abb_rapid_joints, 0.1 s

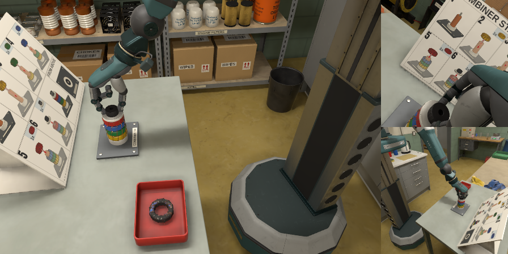R joints 4 77 74 -8 13, 727 -19 118, 3 13 -99, 97 -24 0, 15, tips 10 25 124, 16 65 125, 7 45 63. Torso joints 966. Camera 746 594 614, -26 -67 -69, -93 36 0
MoveAbsJ [3.5,76.6,73.7,-8.2,12.8], vmax, fine, tool0;
g_MoveTo 15.0;
Set_thumb [10.2,24.6,124.0];
Set_index [16.2,64.5,125.5];
Set_middle [6.7,44.8,62.9];
Set_torso [965.8];

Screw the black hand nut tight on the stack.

MoveAbsJ [3.7,76.4,74.0,-8.2,12.9], vmax, fine, tool0;
g_MoveTo 16.4;
Set_thumb [10.2,22.6,124.0];
Set_index [16.2,66.5,125.5];
Set_middle [6.7,44.9,63.0];
